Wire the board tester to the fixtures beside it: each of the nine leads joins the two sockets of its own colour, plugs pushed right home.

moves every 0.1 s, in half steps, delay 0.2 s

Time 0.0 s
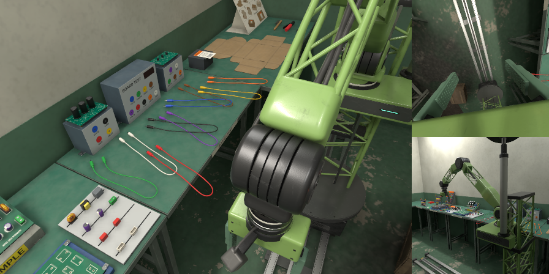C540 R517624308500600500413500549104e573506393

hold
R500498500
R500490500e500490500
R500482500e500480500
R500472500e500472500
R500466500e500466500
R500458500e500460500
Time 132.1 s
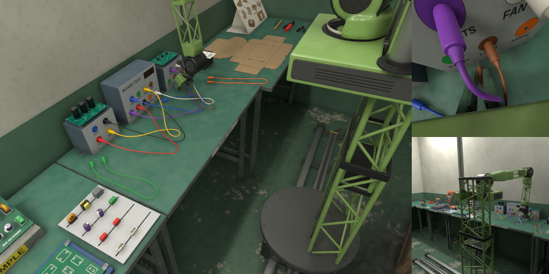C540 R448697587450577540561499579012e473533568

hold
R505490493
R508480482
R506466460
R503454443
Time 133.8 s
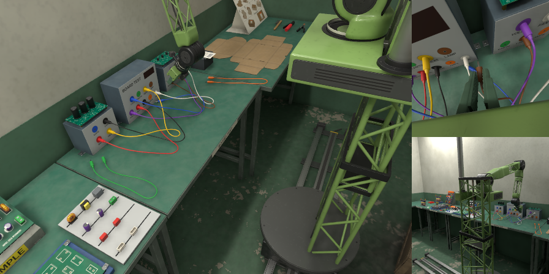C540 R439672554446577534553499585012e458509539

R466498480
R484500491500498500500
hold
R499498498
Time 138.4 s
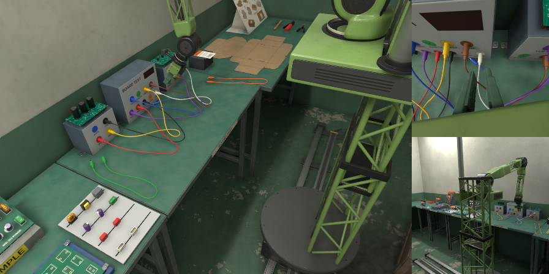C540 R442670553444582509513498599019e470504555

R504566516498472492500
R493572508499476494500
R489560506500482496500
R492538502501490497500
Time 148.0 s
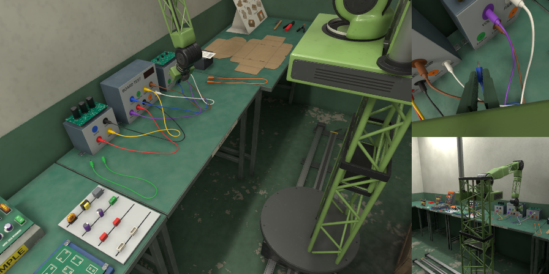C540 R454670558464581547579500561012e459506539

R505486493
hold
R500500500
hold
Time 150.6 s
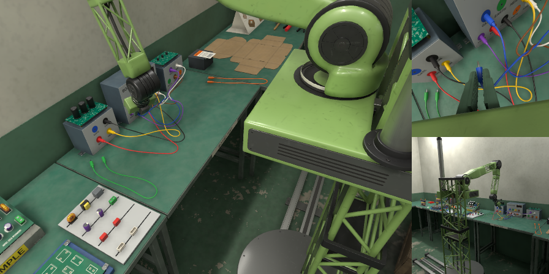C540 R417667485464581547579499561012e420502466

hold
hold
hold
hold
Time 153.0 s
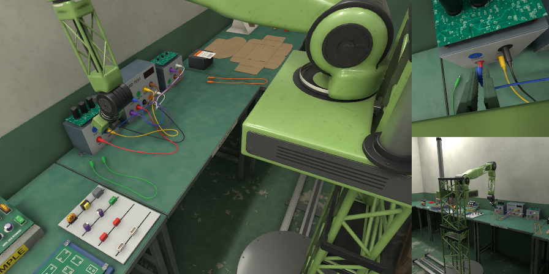C540 R384673464449581528548500588012e411506449

hold
R500500500
hold
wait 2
R513500495
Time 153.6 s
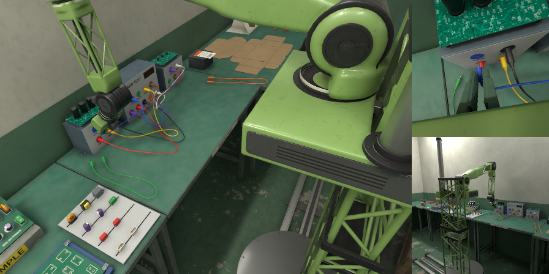C540 R384673464449581528547500588012e411506449

R530502488
R554502478
R576504468
R589504463
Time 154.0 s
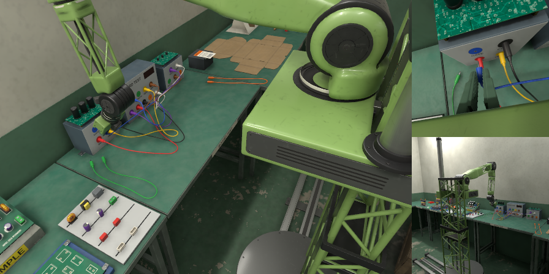C540 R390673462449581528548500588012e410507449

R594504460
R596510459500494500500
R597516461500488500500
R596522464500484500500
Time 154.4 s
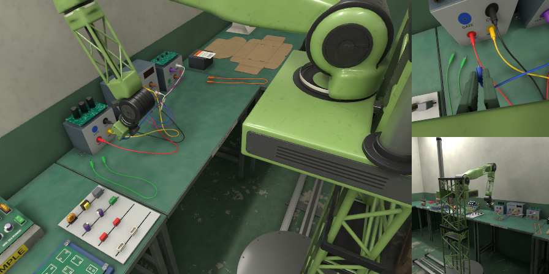C540 R410674453448581527546499589012e409513450

R591524466498484501500
R577522470498486501500
R561516478498488501500
R538510486500492500500
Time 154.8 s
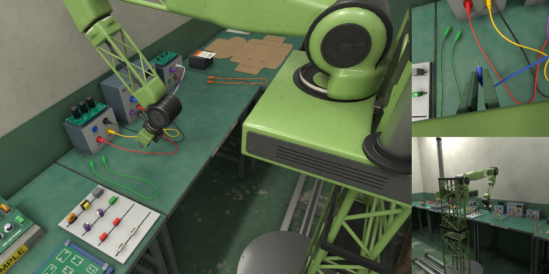C540 R431679446445581520535500594012e410528458

R519506492
R506504494
hold
hold
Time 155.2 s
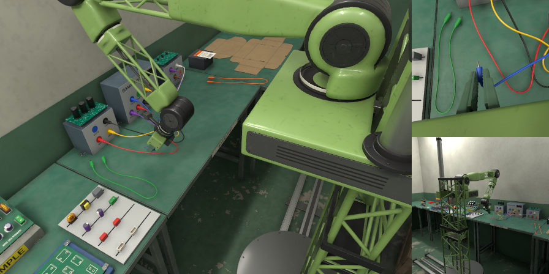C540 R435680444445581519532500595012e410534461

hold
R501502490500506500500
R504504477500512500500
R503506464500518500500
R504506457500522500500
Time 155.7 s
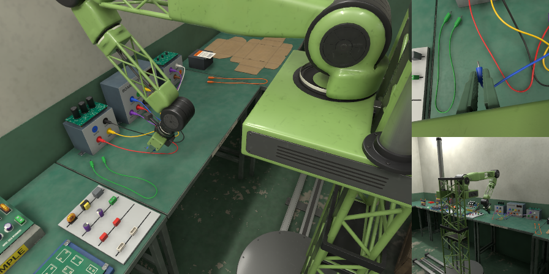C540 R435680443445581521535500594012e408536456

R506508453500524500500
R506508456500522500500
R503506469500516500500
R501502481500510500500
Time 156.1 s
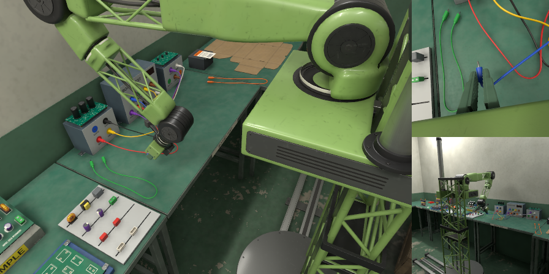C540 R437682433449581529550500587012e400541435

R500500491
hold
R498500496498502501500
hold
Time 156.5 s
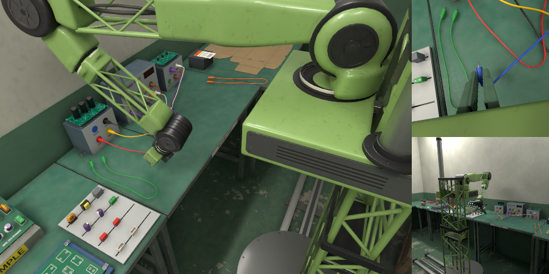C540 R437682431450581532553499585012e398542429

hold
R489496506
R475492513
R454484528
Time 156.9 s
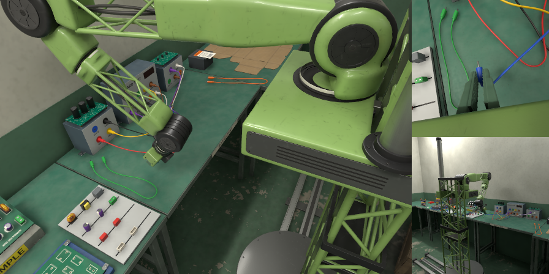C540 R436682431450581532553500585012e398541429

R435478540
R425472550
R421470552
R418472554
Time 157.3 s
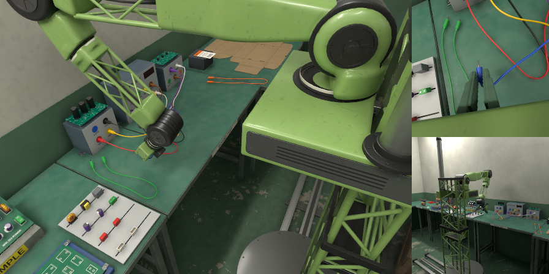C540 R426679438450581532554500584012e401526435

R416478555
R415486553499496498500
R416492555499494498500
R416496555500494500500
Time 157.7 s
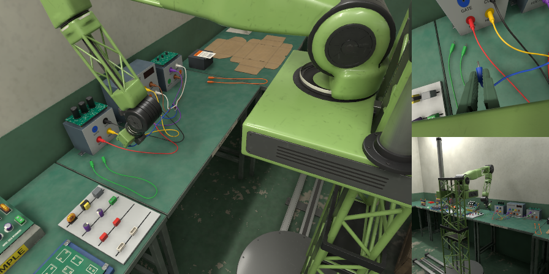C540 R408674449450581531553500585012e407511442

R417498552500494500500
R431498544500496500500
R449498532500496500500
R469500519
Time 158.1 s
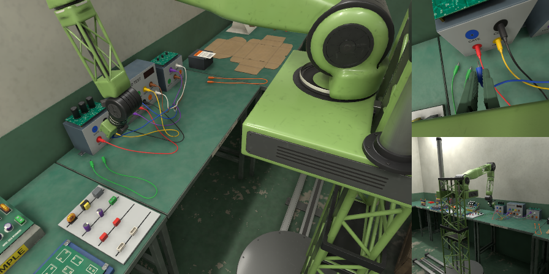C540 R390673461450581529550500587012e410506448

R485500510
R493500504
R498500501
hold
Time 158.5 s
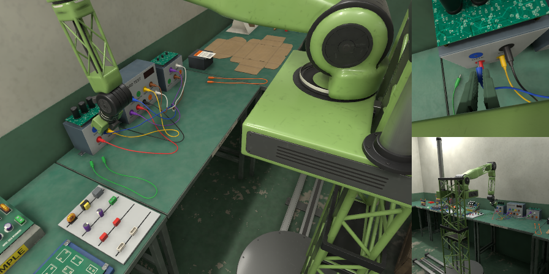C540 R384673465449581528548500588012e411506449

hold
hold
R496500500501498502500
R490498503
R488498507
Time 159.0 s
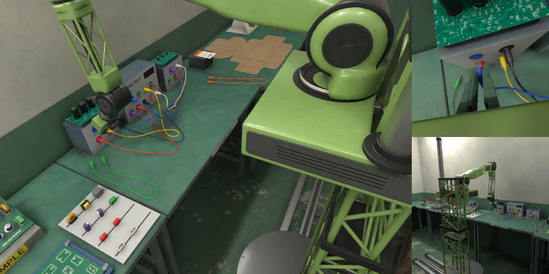C540 R384673465449581528548500588012e411506449

R486498508
R484500509
R482500510
R479500511
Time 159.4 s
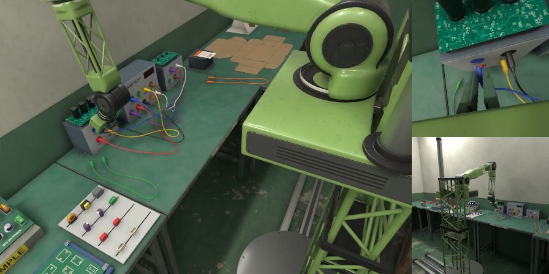C540 R381673466449581528548500588012e411506449

R479500511
hold
hold
hold
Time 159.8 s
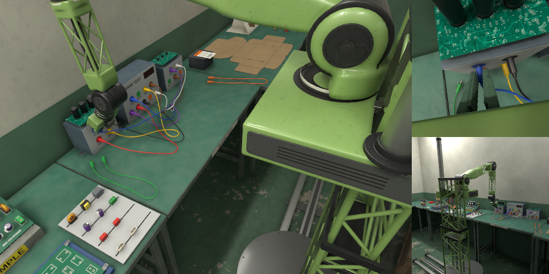C540 R379673467449582528548500588012e411506450

R495500503
R498500501501500502510
R500500500501500502507
hold
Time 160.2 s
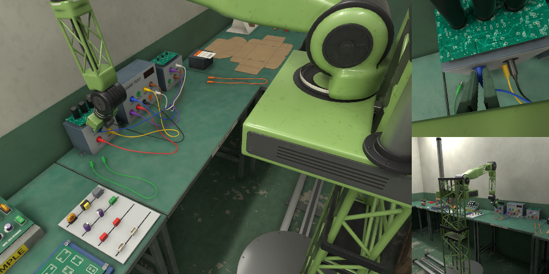C540 R379673467449581528548500588012e411506450

hold
R502498499
R507490496
R513482491500502500500
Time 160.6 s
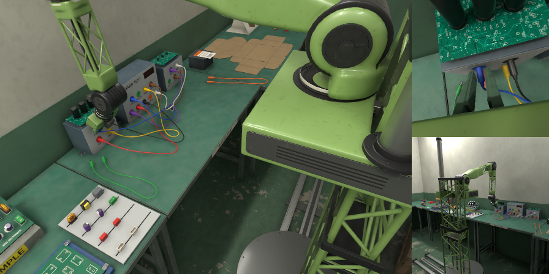C540 R379673467448581528548500588019e411506450

R521478480499508498500
R526480468499516498500
R520496457496526497500
R512516455495532496503
